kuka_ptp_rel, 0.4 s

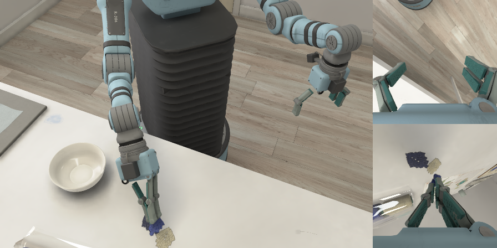R joints 50 13 58 14 -62 27, 678 -316 828, 73 -1 -68, 39 82 41, 2. L joints 69 0 46 0 -115 0, 552 212 861, 0 0 -100, 0 100 0, 120. Torso joints 225. Camera 1046 -372 1571, -61 24 -76, 36 93 0

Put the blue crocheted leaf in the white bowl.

R: PTP_REL {A1 -7.47, A2 6.01, A3 19.19, A4 2.19, A5 -13.71, A6 4.79}
R: GRIP(0.0)
